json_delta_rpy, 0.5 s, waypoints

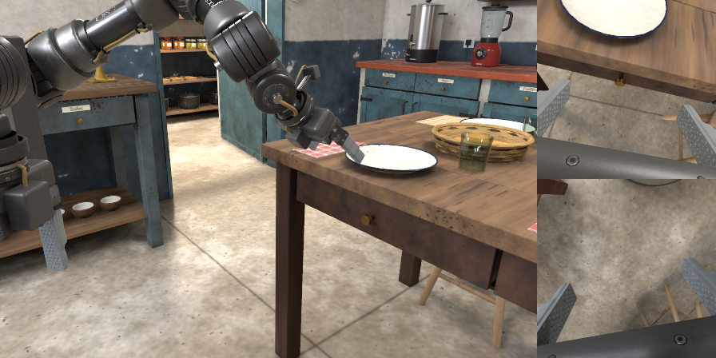R 368 -212 842, 0 0 -100, 0 100 0, 110. L 682 262 863, 54 53 -66, 71 -70 2, 110. Camera 656 -510 1084, -12 93 -35, 99 13 0

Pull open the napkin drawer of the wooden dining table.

{"right": {"position": {"x": -0.1, "y": 0.1, "z": 0.1}}, "left": {"position": {"x": -0.3, "y": 5.1, "z": 0.6}, "rotation": {"roll": 0.8, "pitch": 0.1, "yaw": 0.1}}}
